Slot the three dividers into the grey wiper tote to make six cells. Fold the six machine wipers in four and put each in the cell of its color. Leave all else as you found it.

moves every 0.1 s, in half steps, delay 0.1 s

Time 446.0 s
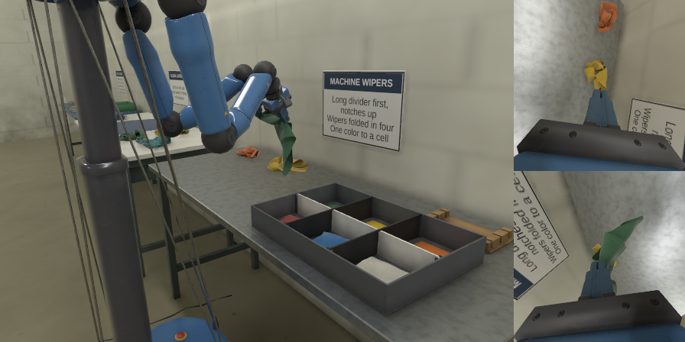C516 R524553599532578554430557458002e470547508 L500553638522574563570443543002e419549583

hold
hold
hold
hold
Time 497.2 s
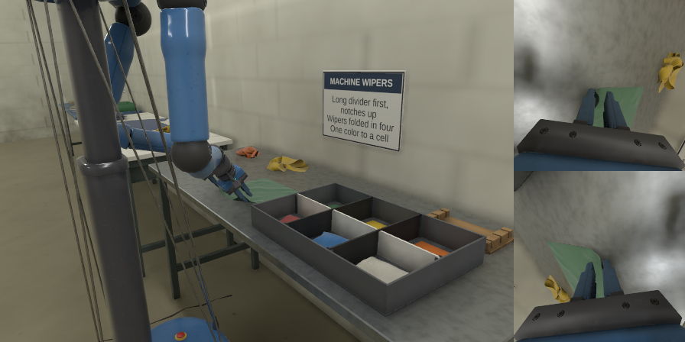C516 R485618570545580539431559458020e457549470 L457619617542580542569441542020e364542561

hold
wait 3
R496494498 L495492497498500501500
R491488495500500503500 L489486493
R487480490498500504500 L485480491497500503500
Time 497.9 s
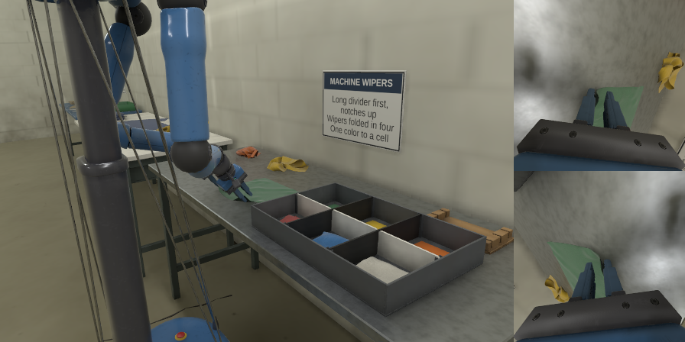C516 R484617570544581539430558458020e457549469 L456617617542581542569442543020e363541561

R484472487497500505500 L481472490497500505500
R485462491495500507500 L484460493492502506500
R491454495493500511500 L491454495488504507500
R500452497493500513500 L499452498486504509500
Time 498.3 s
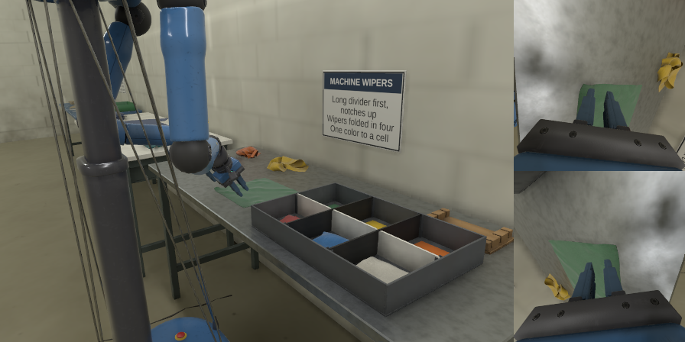C516 R481609568539585536427553456020e457549467 L453609615539585536572448545020e361539557

R513452500493500513500 L510454502486504509500
R527458501496500511500 L520460509491502508500
R537464504500500510500 L529470513493500508500
R545468505505500509500 L534476513495500507500
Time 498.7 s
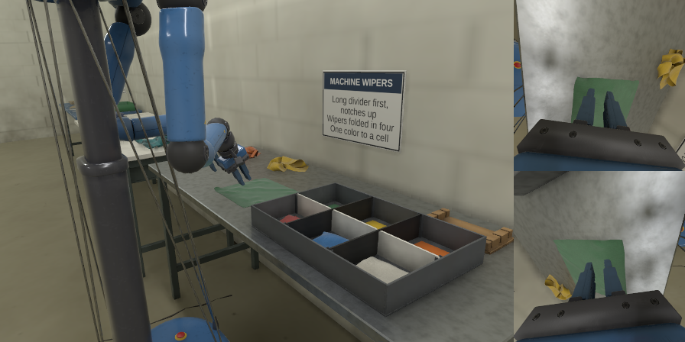C516 R486599568531589534423544455020e454549469 L456600616534589529576456547020e368543559

R549470504505500509500 L537480514496500508500
R549470504503502510500 L539482513496498508500
R548470502503502510500 L540480514495498507500
R549470504505500509500 L538480515495500507500
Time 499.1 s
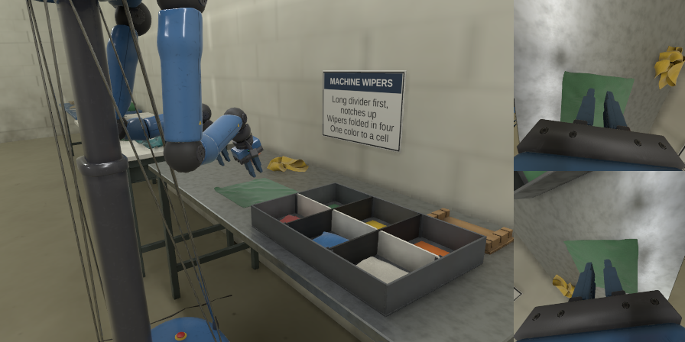C516 R497593568524590537419539456020e452550474 L465596619529592526578462549020e378547566

R549472504503500507500 L538480515496500508500
R549472504502500509500 L540480514496498508500
R550472501503500510500 L538482515498498507500
R550472501505502509500 L538482515498500507500
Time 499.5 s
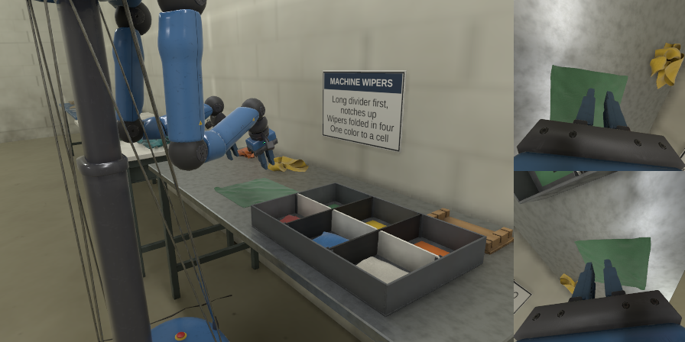C516 R507587569518590539417535457020e453550479 L472592622524594524580467551020e387550571

R548472502505502509500 L537482514495500507500
R541476503503500507500 L533482512495498507500
R534480504502500506500 L526486510
R525484503501500504500 L519488508500500503500
